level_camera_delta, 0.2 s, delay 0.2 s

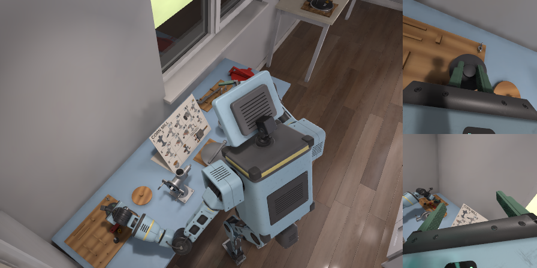R 91 1008 1000, -99 7 -9, -11 -41 90, 110. L -501 1473 612, -53 71 47, 54 -15 83, 28. Base. Camera 1561, -1 80 60, 100 1 0

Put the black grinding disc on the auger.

R501500500 L574468495530500481472 B500500500
